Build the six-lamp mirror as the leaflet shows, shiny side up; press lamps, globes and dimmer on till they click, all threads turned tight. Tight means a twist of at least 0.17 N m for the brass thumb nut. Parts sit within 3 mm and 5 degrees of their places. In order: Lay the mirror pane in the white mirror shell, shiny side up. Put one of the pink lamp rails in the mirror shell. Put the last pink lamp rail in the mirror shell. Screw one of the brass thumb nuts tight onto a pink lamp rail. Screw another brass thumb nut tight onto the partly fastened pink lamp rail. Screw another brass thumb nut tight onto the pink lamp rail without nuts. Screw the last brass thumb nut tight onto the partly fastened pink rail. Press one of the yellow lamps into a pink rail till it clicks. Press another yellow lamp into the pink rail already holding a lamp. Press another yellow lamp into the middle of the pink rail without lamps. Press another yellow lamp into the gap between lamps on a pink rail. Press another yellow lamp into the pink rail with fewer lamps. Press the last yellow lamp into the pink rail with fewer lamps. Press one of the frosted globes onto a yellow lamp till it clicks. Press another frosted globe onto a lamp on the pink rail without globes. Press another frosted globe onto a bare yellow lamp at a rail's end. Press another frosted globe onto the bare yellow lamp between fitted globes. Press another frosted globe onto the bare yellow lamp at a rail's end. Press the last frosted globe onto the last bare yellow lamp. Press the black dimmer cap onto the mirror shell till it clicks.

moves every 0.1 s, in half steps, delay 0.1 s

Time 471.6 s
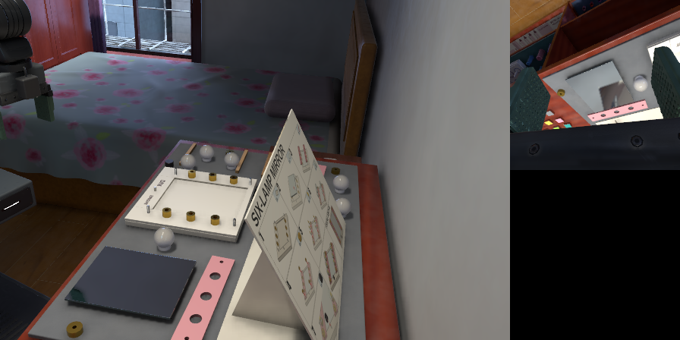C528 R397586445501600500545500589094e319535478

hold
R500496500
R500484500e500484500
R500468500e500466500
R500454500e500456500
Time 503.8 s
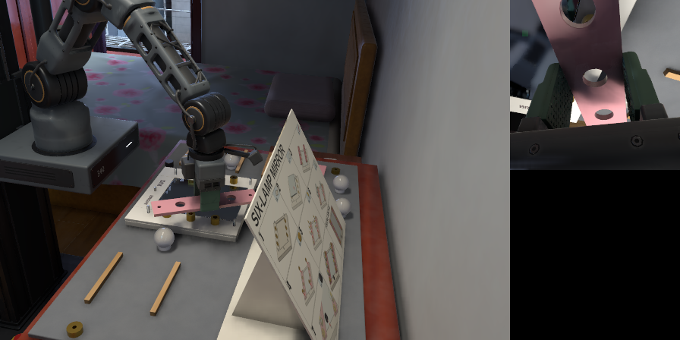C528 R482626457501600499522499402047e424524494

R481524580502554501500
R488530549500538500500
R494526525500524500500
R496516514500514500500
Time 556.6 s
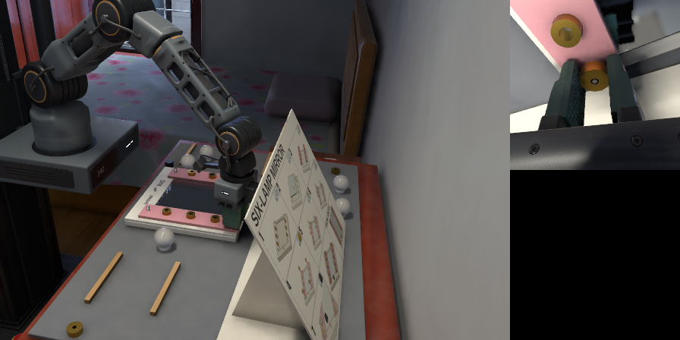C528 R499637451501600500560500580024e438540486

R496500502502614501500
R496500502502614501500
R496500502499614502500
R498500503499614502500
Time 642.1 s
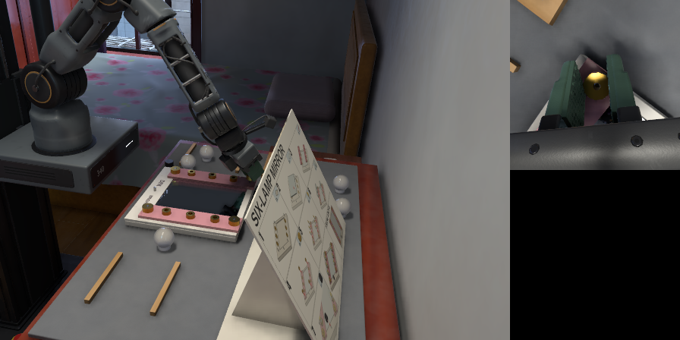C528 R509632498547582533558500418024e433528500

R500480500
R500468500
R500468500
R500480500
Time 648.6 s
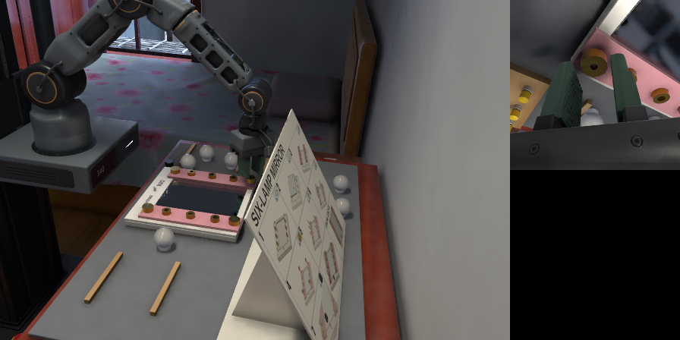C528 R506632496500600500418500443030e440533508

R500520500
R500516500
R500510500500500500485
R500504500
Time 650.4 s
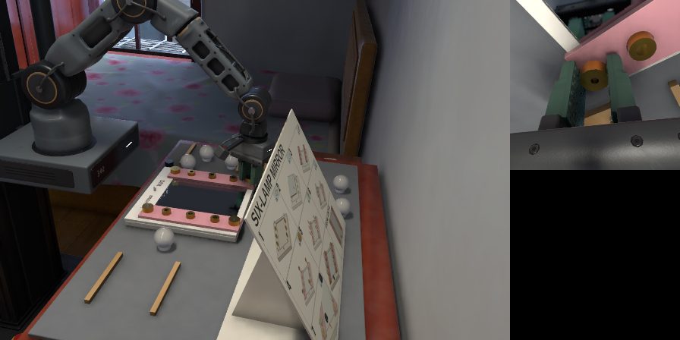C528 R507636497500600500432500573024e441534508

R498500499499618502500
R497500501500620500500
R497500501500620500500
R497500501499618502500
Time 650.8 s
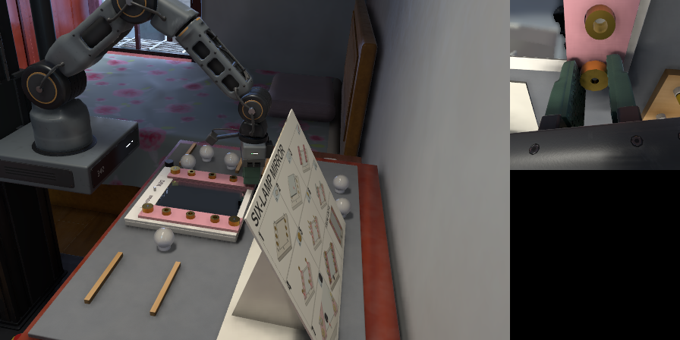C528 R507636496501600500523500597024e441534508

R497500501499618502500
R497500501499620502500
R498500503499620502500
R498500503499618502500
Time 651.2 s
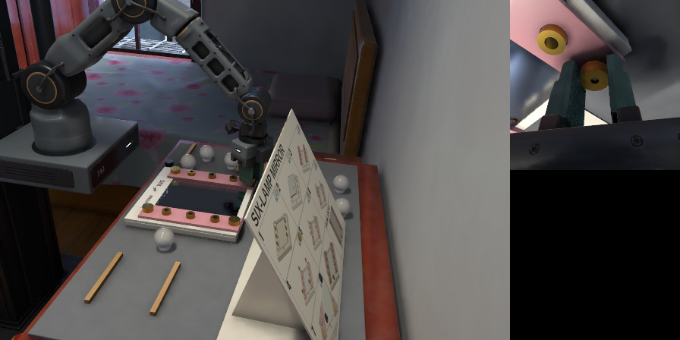C528 R507636496501600500584499554024e441534508

R498500503499618502500
R498500503499618502500
R499500502499618502500
R501500503499620502500
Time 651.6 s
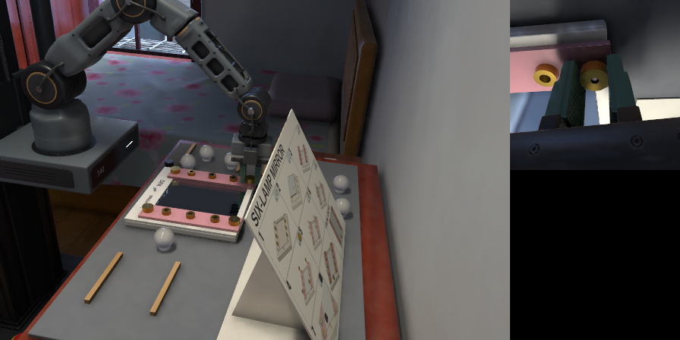C528 R507636496500600500592500461024e441534508

R501500503499620502500
R501502503500618500500
R501500503500618500500
R501500503500612500510
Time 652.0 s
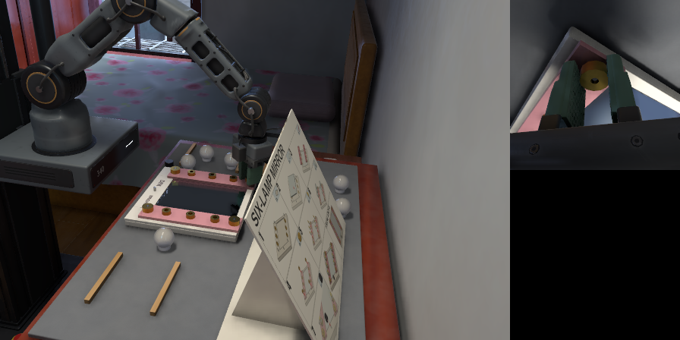C528 R506636496500600500540500408024e441534508

R501500503500572500506
R502500501500526500500
hold
hold
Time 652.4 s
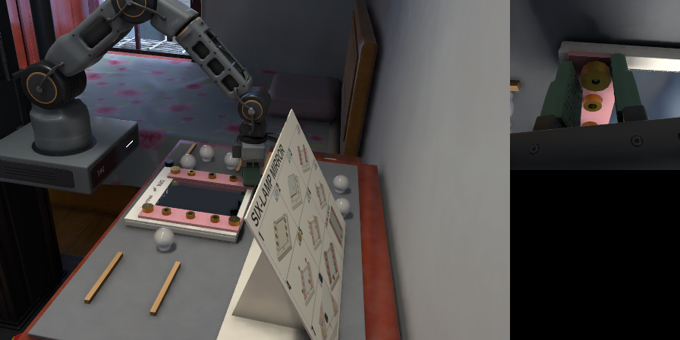C528 R507636496500600500509500400030e441534508

R500500500
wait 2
R500500500500452500500
R500500500500404500500
R500500500500382500500
R500500500500380500500
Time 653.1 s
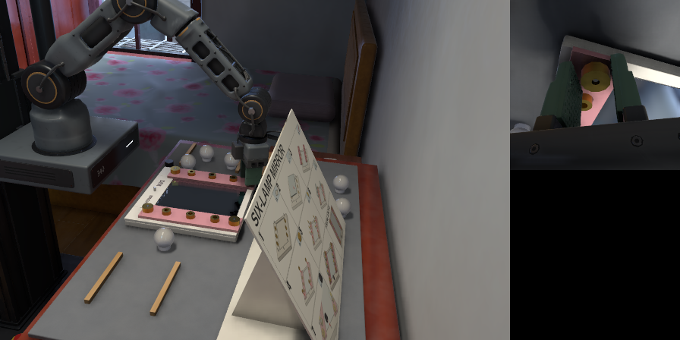C528 R507636496500600500560500420030e441534508

R500500500502380501500
R500500500502382501500
R500500500502382501500
R500500500501382498500
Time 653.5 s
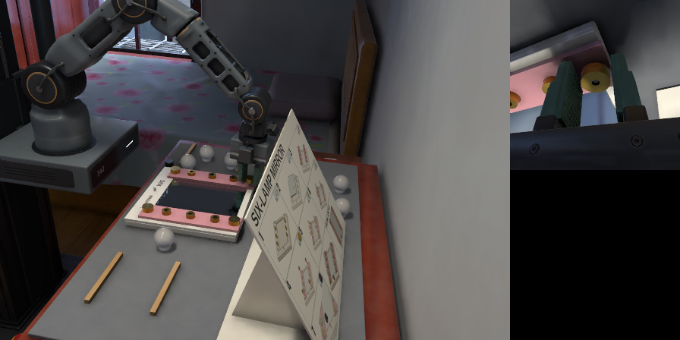C528 R507636496500600500599500484030e441535508

R500500500501382498500
R500500500502382501500
R500500500502380501500
R500500500500380500500
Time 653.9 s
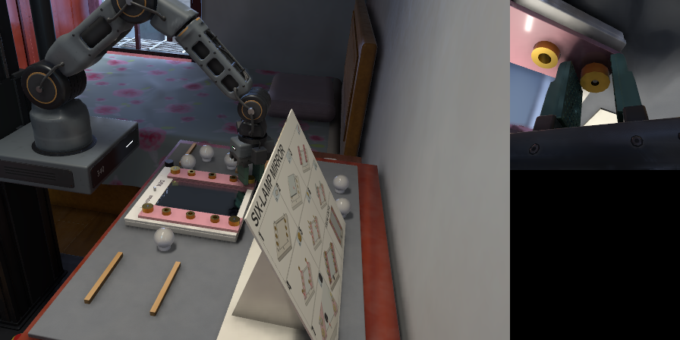C528 R507636497500600500576500565030e441535508

R500498500500382500500
R500498500500382500500
R500500500502380501500
R500500500502380501500
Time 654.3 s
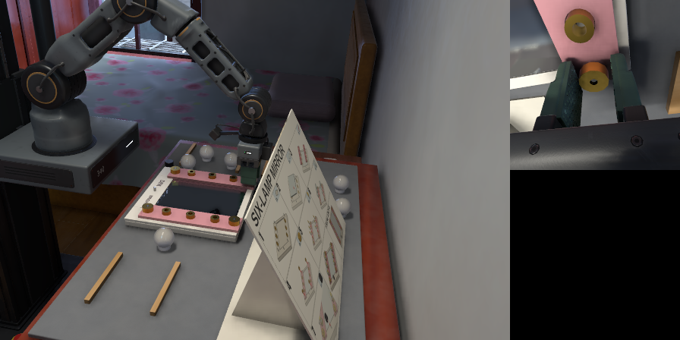C528 R507636497500600500488500599030e441534508

R500500500500382500500
R500500500501382498500
R500500500501380498500
R500500500500380500500
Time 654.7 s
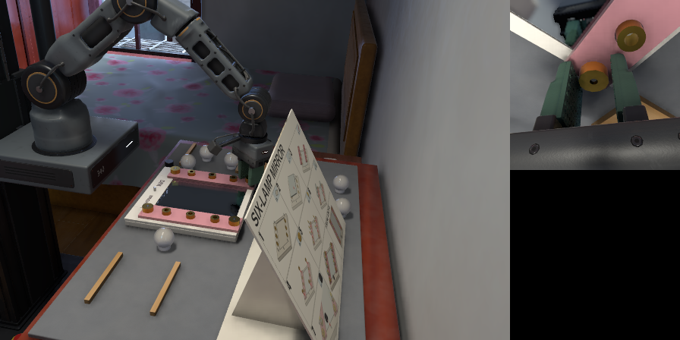C528 R507636497500600500423500563030e441534508

R500500500500380500500
R500500500502380501500
R499500497502382501500
R500500500500390500485
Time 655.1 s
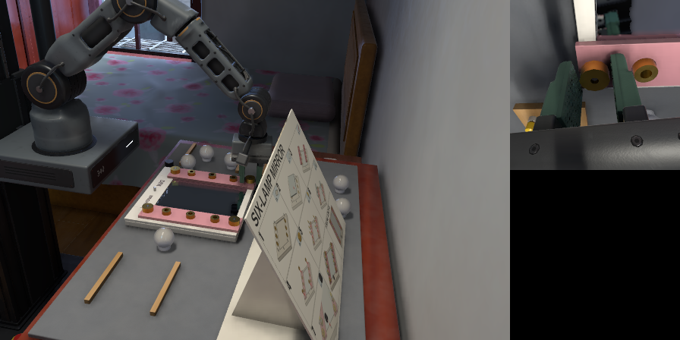C528 R507636496500600500404500471030e441535508

R500500500500430500500
R500500500500474500500
hold
hold
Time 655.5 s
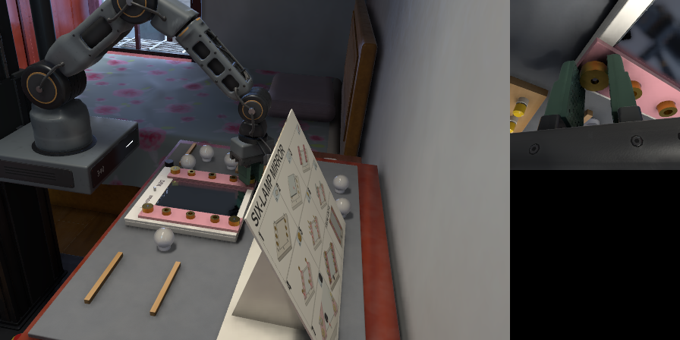C528 R506636497500600500418500442024e441535508

R500500500500500500500
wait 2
R500500500500548500500
R500500500498596499500
R500500500498618499500
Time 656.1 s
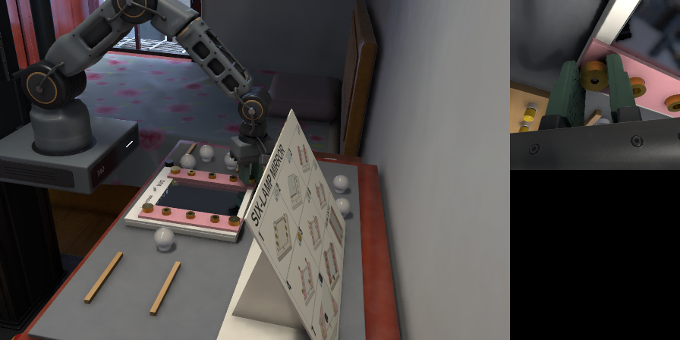C528 R507636497500600500401500483024e441535508

R500500500500618500500
R500500500500620500500
R498500499498620499500
R498500499498618499500
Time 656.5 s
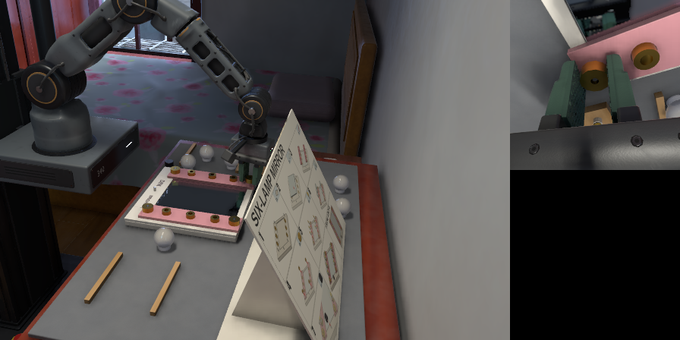C528 R507636497500600500424500565024e441535508

R498500499499618502500
R498500499499620502500
R497500501499620502500
R497500501499620502500
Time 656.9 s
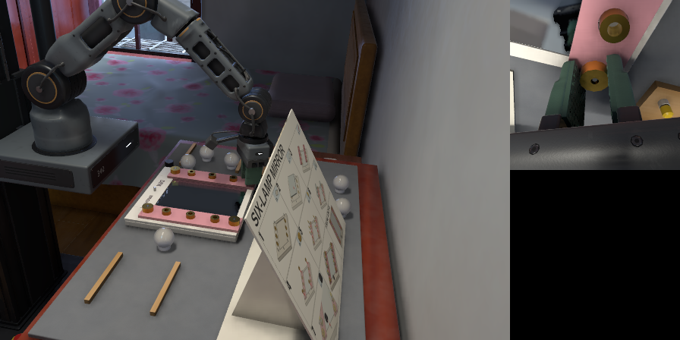C528 R507636496500600500490500600024e441535508

R497500501497618501500
R497500501497618501500
R497500501499620502500
R499500502500620500500
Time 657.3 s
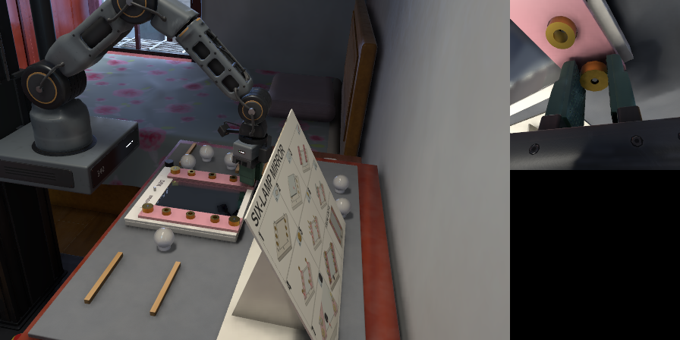C528 R507636496500600500570500572024e441535508

R498500503499620502500
R498500503499618502500
R498500503499620502500
R499500502500618500500
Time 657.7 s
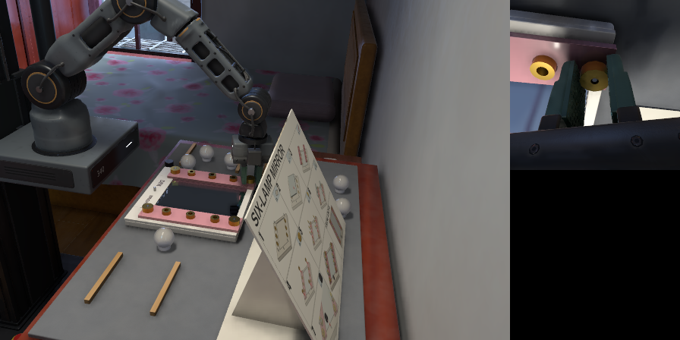C528 R507636496500600500600500492024e441535508

R499500502500618500500
R501500503499620502500
R501500503499620502500
R501500503500620500500
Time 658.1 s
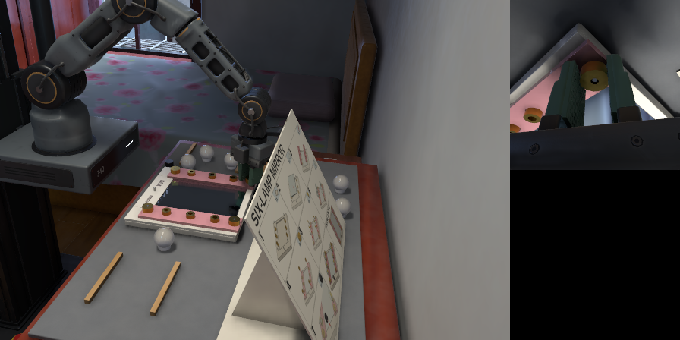C528 R506636496500600500558500419024e441535508

R501500503498610499510
R501500503498570499506
hold
R502500501500504500500
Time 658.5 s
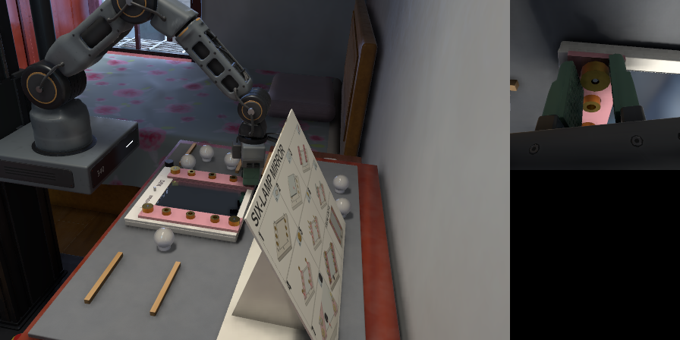C528 R506637497500600500509500400034e441534508

hold
hold
hold
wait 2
R500498500500452500500
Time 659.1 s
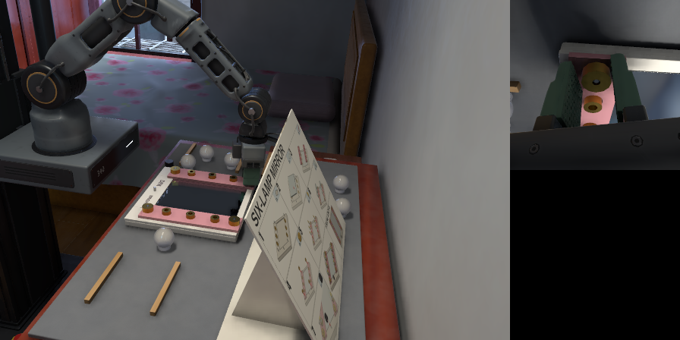C528 R507637497500600500509500400030e441535508

R500498500500404500500
R500500500502382501500
R500500500502380501500
R500500500500382500500
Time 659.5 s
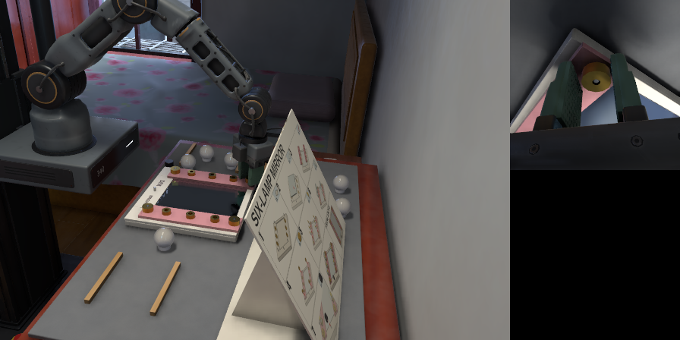C528 R507636497500600500576500435030e441535508

R500500500501380498500
R500500500502380501500
R498500499502382501500
R500500500502382501500
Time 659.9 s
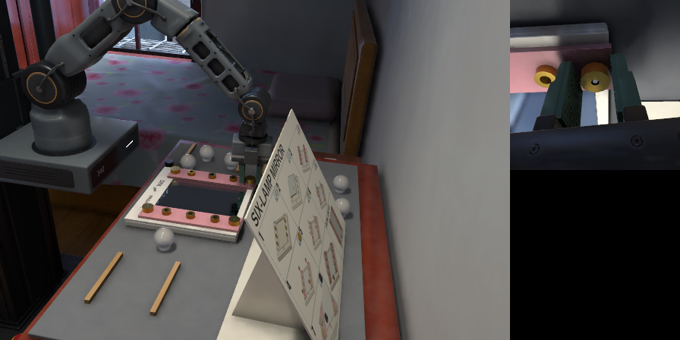C528 R507636497500600500599500517030e441535508

R500500500501382498500
R500500500501380498500
R500500500500380500500
R500500500500380500500
